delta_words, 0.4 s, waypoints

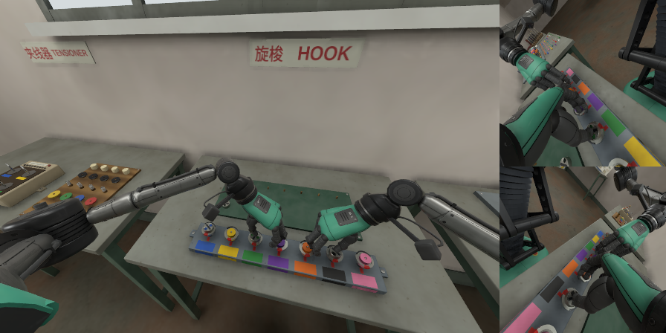R 193 449 221, 0 100 1, -100 0 -1, 36, tips 14 21 124, 24 72 125, 6 72 125, -10 40 65, -22 39 59. L 31 449 256, 0 100 1, -91 0 42, 37, tips 14 -20 124, 24 -72 126, 6 -73 126, -10 -40 65, -22 -39 59. Base. Camera 526, -1 62 78, 100 2 0

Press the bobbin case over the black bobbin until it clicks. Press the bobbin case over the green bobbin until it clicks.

R right 1 down 19 tipnear 1 open 1t500500500i500500500m500500500r500500500l500500500 L down 17 tipaway 0 close 1t501499500i500500500m500500500r500500500l500500500 B500500500
